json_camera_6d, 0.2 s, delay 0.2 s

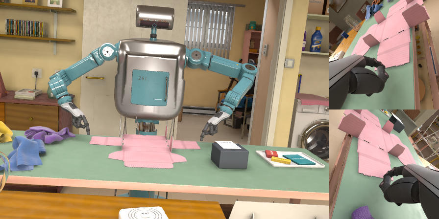R -415 102 1618, -7 98 18, 87 15 -47, 0, tips 32 78 94, 28 110 121, 6 40 64. L 235 142 1691, -8 98 19, 76 -6 65, 0, tips 32 -78 94, 29 -110 122, 5 -40 64. Base. Camera 460, 8 -98 -18
{"right": {"position": [-0.415, 0.102, 1.618], "rotation": [0.491, -0.123, 0.863, 0.868, 0.153, -0.472], "gripper": 0.000, "thumb": [0.032, 0.078, 0.094], "index": [0.028, 0.110, 0.121], "middle": [0.006, 0.040, 0.064]}, "left": {"position": [0.235, 0.142, 1.691], "rotation": [-0.648, -0.192, 0.737, 0.757, -0.061, 0.650], "gripper": 0.000, "thumb": [0.032, -0.078, 0.094], "index": [0.029, -0.110, 0.122], "middle": [0.005, -0.040, 0.064]}, "base": [0.000, 0.000, 0.000]}

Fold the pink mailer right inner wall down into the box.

{"right": {"position": [-0.424, 0.120, 1.622], "rotation": [0.491, -0.122, 0.862, 0.868, 0.154, -0.472], "gripper": 0.000, "thumb": [0.032, 0.078, 0.094], "index": [0.028, 0.110, 0.121], "middle": [0.006, 0.040, 0.064]}, "left": {"position": [0.237, 0.161, 1.696], "rotation": [-0.648, -0.192, 0.737, 0.758, -0.062, 0.650], "gripper": 0.000, "thumb": [0.032, -0.078, 0.094], "index": [0.029, -0.111, 0.122], "middle": [0.005, -0.040, 0.064]}, "base": [0.000, 0.000, 0.000]}
